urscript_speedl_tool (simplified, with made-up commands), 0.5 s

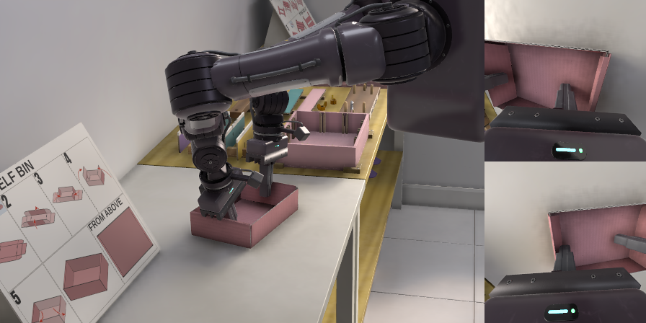R 26 709 1660, -8 99 -13, -50 -15 -86, 0. L -47 735 1542, 18 93 31, -48 36 -80, 0. Base. Camera 750, -1 36 93, 100 4 0

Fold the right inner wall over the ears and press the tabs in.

right: speedl(in_tool([0.002, 0.002, 0.008, -0.45, 0.00, 0.01]), a=5)
right: rq_move(255)
left: speedl(in_tool([0.001, -0.003, 0.000, 0.00, 0.00, 0.00]), a=5)
left: rq_move(254)
set_base([0.000, 0.000, -0.002])
